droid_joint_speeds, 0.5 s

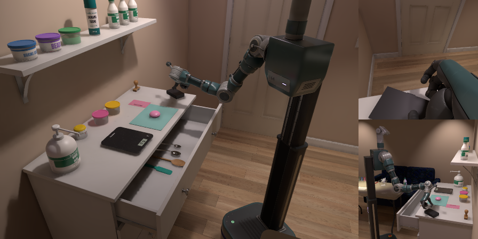R joints 9 27 44 80 -35 -98 120, 265 -695 1006, 11 -49 -86, -97 -25 2, 34, tips 15 13 109, 16 81 111, 6 43 74, -10 40 66, -21 39 59. Torso joints 893. Camera 909 805 1727, -34 -79 -51, -92 40 0

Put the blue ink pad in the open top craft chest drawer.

[-0.01, -0.06, -0.02, 0.08, -0.03, -0.01, 0.04, 0.65, 0.000, 0.000, 0.000, 0.000, 0.000, 0.000, 0.000, 0.000, 0.000, 0.000, 0.000, 0.000, 0.000, 0.000, 0.000, 0.000]
